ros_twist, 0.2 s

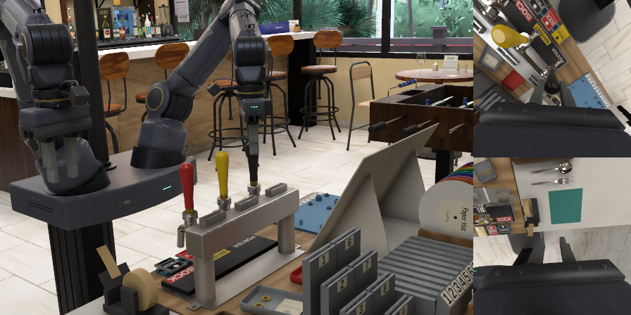R 430 -412 311, 0 0 -100, 0 -100 0, 30. L 477 69 260, 0 0 -100, -71 70 0, 29. Base. Camera 1292 -952 579, -63 74 -25, 77 64 -4

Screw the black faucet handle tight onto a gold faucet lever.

right_twist: {linear: {x: 0.000, y: 0.000, z: 0.000}, angular: {x: 0.00, y: 0.00, z: 0.00}}
right_gripper: {position: 0.030}
left_twist: {linear: {x: 0.001, y: -0.002, z: 0.000}, angular: {x: 0.00, y: -0.01, z: -1.02}}
left_gripper: {position: 0.001}
cmd_vel: {linear: {x: 0.000, y: 0.000}, angular: {z: 0.00}}
